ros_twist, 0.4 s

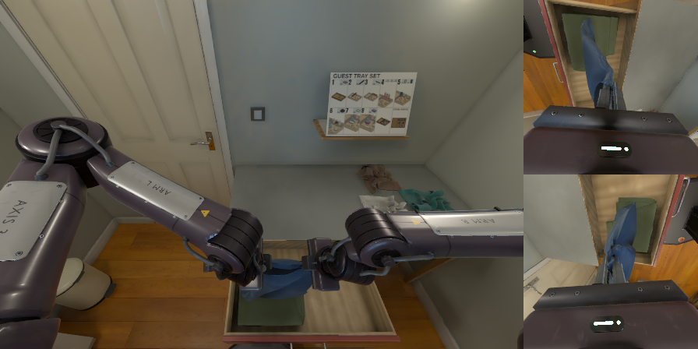R 334 -132 1103, 32 18 -93, -94 0 -33, 6. L 332 5 1115, 33 -17 -93, 94 0 33, 4. Base. Head 0 43. Camera 139 -2 1645, 73 0 -68, 0 -100 0

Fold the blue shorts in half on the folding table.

right_twist: {linear: {x: 0.080, y: 0.051, z: 0.113}, angular: {x: 0.01, y: -0.22, z: 0.00}}
right_gripper: {position: 0.007}
left_twist: {linear: {x: 0.082, y: 0.052, z: 0.113}, angular: {x: -0.01, y: -0.23, z: 0.00}}
left_gripper: {position: 0.006}
cmd_vel: {linear: {x: 0.000, y: 0.000}, angular: {z: 0.000}}
head: {pan: 0.00, tilt: 0.00}
